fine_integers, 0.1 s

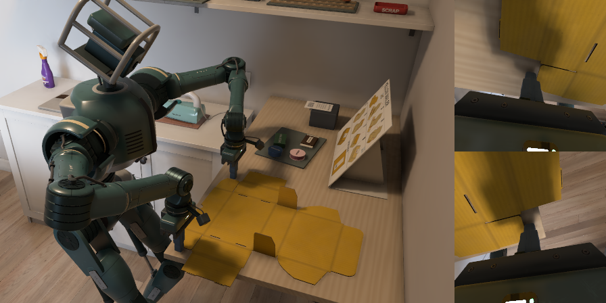R 331 -220 927, 0 -4 -100, -10 -99 4, 0. L 368 167 927, 0 4 -100, -9 -99 -4, 0. Base. Camera 692 -993 1726, -25 83 -51, 95 30 3
33119,-21969,92738,30983,-1614,14,0,36806,16667,92740,-31007,1473,83,0,0,0,0

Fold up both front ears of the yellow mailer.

33136,-21166,92638,31012,-1611,0,0,36619,15769,92640,-31044,1504,145,0,-3,-9,1
